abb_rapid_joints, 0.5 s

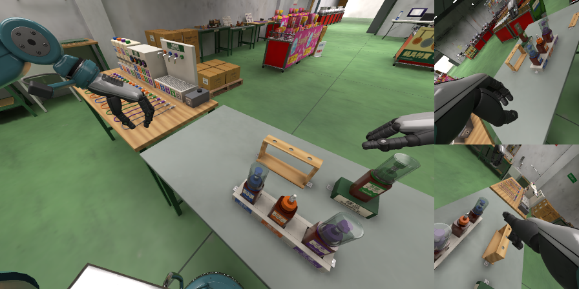R joints 125 78 -100 111 114 -69 -22, 441 -310 1093, 0 0 -100, 58 82 0, 0, tips 65 96 80, 22 54 79, 5 54 83. L joints 111 78 -84 110 112 -72 -22, 443 310 1093, 0 0 -100, -57 82 0, 22, tips 15 -28 124, 24 -65 125, 6 -65 126. Torso joints 285. Base. Head 12 45. Camera 157 17 1343, 70 15 -70, 21 -98 0
T_ROB_R: MoveAbsJ [124.9,78.4,-99.6,111.4,114.3,-68.7,-21.9], vmax, fine, tool0;
T_ROB_R: g_MoveTo 0.0;
T_ROB_R: Set_thumb [64.7,95.9,79.7];
T_ROB_R: Set_index [22.5,54.4,79.1];
T_ROB_R: Set_middle [5.1,54.3,83.2];
T_ROB_L: MoveAbsJ [111.1,77.9,-84.2,110.5,112.4,-71.6,-21.7], vmax, fine, tool0;
T_ROB_L: g_MoveTo 21.7;
T_ROB_L: Set_thumb [15.4,-28.4,124.4];
T_ROB_L: Set_index [24.0,-65.0,125.3];
T_ROB_L: Set_middle [6.5,-65.2,125.6];
Set_torso [284.7];
Set_base [0.0,0.0,0.0];
Set_head [12.0,44.6];

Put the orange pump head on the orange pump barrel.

T_ROB_R: MoveAbsJ [124.8,78.5,-99.6,111.4,114.3,-68.7,-22.0], vmax, fine, tool0;
T_ROB_R: Set_thumb [64.8,95.9,79.6];
T_ROB_R: Set_index [22.5,54.4,79.2];
T_ROB_R: Set_middle [5.1,54.4,83.3];
T_ROB_L: MoveAbsJ [111.2,77.9,-84.2,110.7,112.2,-71.5,-20.9], vmax, fine, tool0;
T_ROB_L: g_MoveTo 22.0;
T_ROB_L: Set_thumb [15.5,-28.2,124.4];
T_ROB_L: Set_index [24.1,-65.2,125.3];
T_ROB_L: Set_middle [6.5,-65.4,125.7];
Set_base [-27.9,-46.7,0.1];
